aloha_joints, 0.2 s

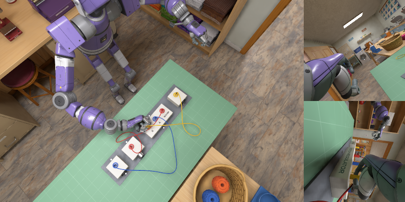R joints 66 49 -49 79 133 -34 -142, 640 -186 64, 86 25 -44, -19 96 18, 0, tips 14 36 105, 19 57 107, 6 45 63, -10 43 56. L joints 38 65 2 127 39 -60 37, 535 328 228, 53 0 -85, -85 0 -53, 10, tips 17 -29 106, 18 -65 108, 7 -44 74, -10 -40 66. Torso joints 445. Base. Camera 778 -292 1066, -23 22 -95, 71 71 -1
[0.670, 1.127, 0.034, 2.212, 0.683, -1.050, 0.650, 0.10, 0.017, -0.029, 0.106, 0.018, -0.065, 0.108, 0.007, -0.044, 0.074, -0.010, -0.040, 0.066, 1.159, 0.853, -0.855, 1.384, 2.313, -0.597, -2.475, 0.00, 0.014, 0.036, 0.105, 0.019, 0.057, 0.107, 0.006, 0.045, 0.063, -0.010, 0.043, 0.056, 0.445, 0.000, 0.000, 0.000]

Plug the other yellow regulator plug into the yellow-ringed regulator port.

[0.683, 1.125, 0.022, 2.206, 0.683, -1.052, 0.648, 0.11, 0.017, -0.029, 0.106, 0.018, -0.065, 0.107, 0.007, -0.044, 0.074, -0.010, -0.040, 0.066, 1.148, 0.833, -0.851, 1.356, 2.313, -0.607, -2.498, 0.00, 0.020, 0.058, 0.091, 0.023, 0.036, 0.093, 0.006, 0.044, 0.064, -0.010, 0.043, 0.056, 0.445, 0.000, 0.000, 0.000]
